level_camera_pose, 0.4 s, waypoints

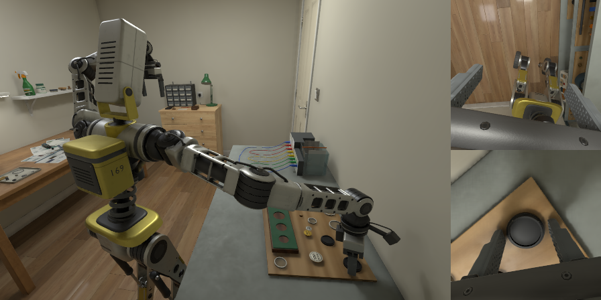R 357 569 458, 11 99 -6, -51 0 -86, 58. L -365 138 1086, 0 100 0, 88 0 -47, 110. Base. Camera 591, -2 39 92, 100 4 0
R589642364511599494449500414058 L409534521500600500588500453110 B500500500

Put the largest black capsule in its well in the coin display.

R589642365511599494449500414037
